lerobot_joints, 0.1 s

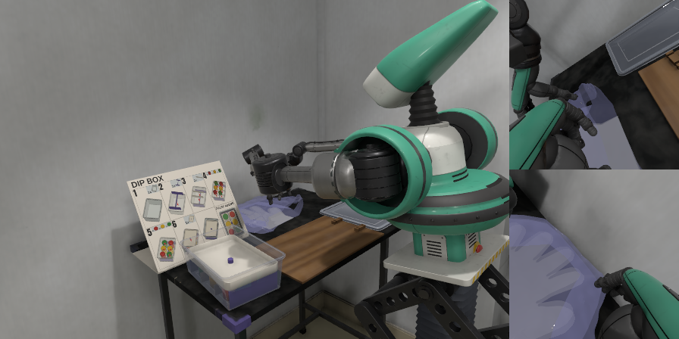R joints 89 23 -85 44 81 -46 4, 741 -168 865, 2 1 -100, 95 31 2, 96, tips 15 -12 123, 21 106 124, 4 106 125, -12 107 122, -28 102 103. L joints 89 8 -81 46 104 -63 -48, 626 -45 890, -1 1 -100, -20 98 2, 26, tips 15 -18 124, 15 -75 126, 7 -43 75, -10 -40 66, -21 -39 59. Torso joints 225. Base. Camera -325 865 1341, 74 -63 -24, -66 -75 -5
{"right_j1.pos": 88.7, "right_j2.pos": 23.0, "right_j3.pos": -85.5, "right_j4.pos": 44.4, "right_j5.pos": 80.7, "right_j6.pos": -46.1, "right_j7.pos": 4.5, "right_grip.pos": 100, "right_thumb_x.pos": 14.9, "right_thumb_y.pos": -12.3, "right_thumb_z.pos": 122.8, "right_index_x.pos": 21.2, "right_index_y.pos": 105.8, "right_index_z.pos": 124.2, "right_middle_x.pos": 3.7, "right_middle_y.pos": 106.4, "right_middle_z.pos": 125.1, "right_ring_x.pos": -12.2, "right_ring_y.pos": 107.3, "right_ring_z.pos": 121.8, "right_little_x.pos": -27.7, "right_little_y.pos": 102.2, "right_little_z.pos": 103.4, "left_j1.pos": 89.0, "left_j2.pos": 7.9, "left_j3.pos": -80.6, "left_j4.pos": 45.7, "left_j5.pos": 103.9, "left_j6.pos": -63.2, "left_j7.pos": -47.7, "left_grip.pos": 28, "left_thumb_x.pos": 14.8, "left_thumb_y.pos": -17.8, "left_thumb_z.pos": 124.5, "left_index_x.pos": 15.2, "left_index_y.pos": -75.3, "left_index_z.pos": 125.8, "left_middle_x.pos": 6.6, "left_middle_y.pos": -43.4, "left_middle_z.pos": 74.7, "left_ring_x.pos": -9.8, "left_ring_y.pos": -40.2, "left_ring_z.pos": 66.0, "left_little_x.pos": -21.3, "left_little_y.pos": -39.3, "left_little_z.pos": 59.5, "t1.pos": 225.0, "forward.pos": 0.0, "left.pos": 0.0, "turn_left.pos": 0.0}

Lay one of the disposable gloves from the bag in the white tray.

{"right_j1.pos": 88.7, "right_j2.pos": 23.0, "right_j3.pos": -85.5, "right_j4.pos": 44.4, "right_j5.pos": 80.7, "right_j6.pos": -46.1, "right_j7.pos": 4.5, "right_grip.pos": 100, "right_thumb_x.pos": 14.8, "right_thumb_y.pos": -12.6, "right_thumb_z.pos": 123.4, "right_index_x.pos": 21.1, "right_index_y.pos": 105.8, "right_index_z.pos": 124.1, "right_middle_x.pos": 3.7, "right_middle_y.pos": 106.6, "right_middle_z.pos": 125.1, "right_ring_x.pos": -12.3, "right_ring_y.pos": 106.7, "right_ring_z.pos": 121.7, "right_little_x.pos": -28.2, "right_little_y.pos": 104.5, "right_little_z.pos": 102.0, "left_j1.pos": 87.2, "left_j2.pos": 4.3, "left_j3.pos": -80.3, "left_j4.pos": 40.4, "left_j5.pos": 103.2, "left_j6.pos": -61.5, "left_j7.pos": -50.3, "left_grip.pos": 28, "left_thumb_x.pos": 14.9, "left_thumb_y.pos": -17.6, "left_thumb_z.pos": 124.5, "left_index_x.pos": 15.2, "left_index_y.pos": -75.3, "left_index_z.pos": 125.8, "left_middle_x.pos": 6.6, "left_middle_y.pos": -43.2, "left_middle_z.pos": 74.2, "left_ring_x.pos": -9.8, "left_ring_y.pos": -40.2, "left_ring_z.pos": 65.7, "left_little_x.pos": -21.1, "left_little_y.pos": -39.3, "left_little_z.pos": 59.5, "t1.pos": 225.2, "forward.pos": 0.2, "left.pos": 0.0, "turn_left.pos": 0.0}
